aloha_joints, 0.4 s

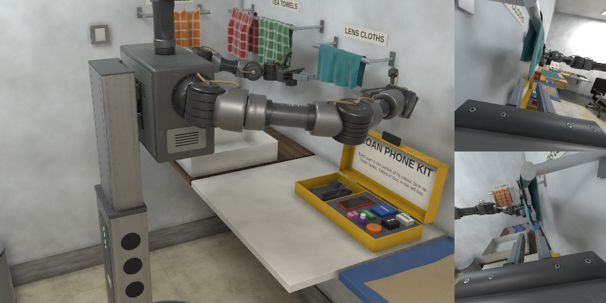R joints 83 31 -78 58 -28 58 -116, 701 -114 1182, 4 100 -7, 100 -4 0, 22. L joints 78 44 -90 73 11 48 -94, 690 176 1159, 23 -97 8, -97 -24 0, 25. Torso joints 770. Base. Camera -403 -1389 1648, 39 83 -39, 90 -43 1
[1.353, 0.762, -1.572, 1.267, 0.191, 0.842, -1.640, 0.23, 1.440, 0.547, -1.356, 1.014, -0.485, 1.016, -2.019, 0.20, 0.770, 0.000, 0.000, 0.000]

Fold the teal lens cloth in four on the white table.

[1.343, 0.749, -1.560, 1.246, 0.201, 0.848, -1.635, 0.23, 1.440, 0.530, -1.357, 0.980, -0.476, 1.033, -2.020, 0.20, 0.770, 0.000, 0.000, 0.000]
